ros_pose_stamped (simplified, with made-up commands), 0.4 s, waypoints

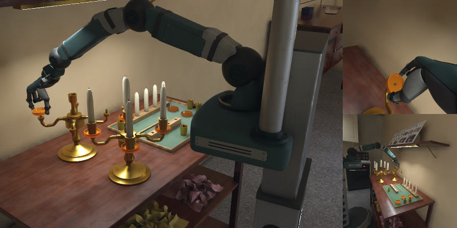R 805 33 959, -1 1 -100, 100 1 -1, 35, tips 15 12 125, 15 77 125, 7 45 63. Base. Camera -178 981 1503, 38 -83 -40, -90 -43 2
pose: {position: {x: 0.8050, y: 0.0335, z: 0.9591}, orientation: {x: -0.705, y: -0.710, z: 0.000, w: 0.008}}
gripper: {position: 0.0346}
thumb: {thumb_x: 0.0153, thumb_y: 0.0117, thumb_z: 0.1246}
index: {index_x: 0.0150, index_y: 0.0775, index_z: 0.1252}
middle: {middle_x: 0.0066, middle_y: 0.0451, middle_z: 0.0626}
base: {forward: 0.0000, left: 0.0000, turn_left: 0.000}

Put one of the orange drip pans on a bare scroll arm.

pose: {position: {x: 0.8047, y: 0.0334, z: 0.9488}, orientation: {x: -0.704, y: -0.710, z: -0.001, w: 0.008}}
gripper: {position: 0.0195}
thumb: {thumb_x: 0.0162, thumb_y: 0.0262, thumb_z: 0.1234}
index: {index_x: 0.0163, index_y: 0.0636, index_z: 0.1233}
middle: {middle_x: 0.0066, middle_y: 0.0451, middle_z: 0.0625}
